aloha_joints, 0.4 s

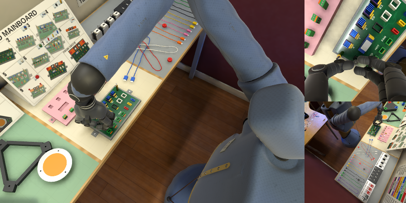R joints 127 7 -108 108 -68 31 -22, 619 135 777, -1 -3 -100, -84 -54 2, 3, tips 0 -14 159, 15 14 161, -15 7 159. Torso joints 320. Base. Camera 233 352 1618, 27 -44 -85, -83 -56 3
[2.208, 0.126, -1.877, 1.881, -1.192, 0.541, -0.390, 0.02, 0.000, -0.014, 0.159, 0.015, 0.014, 0.161, -0.015, 0.007, 0.159, 0.320, 0.000, 0.000, 0.000]

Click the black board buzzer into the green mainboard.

[2.212, 0.104, -1.883, 1.885, -1.208, 0.519, -0.351, 0.00, 0.000, -0.012, 0.157, 0.015, 0.009, 0.159, -0.015, 0.007, 0.159, 0.320, 0.000, 0.000, 0.000]
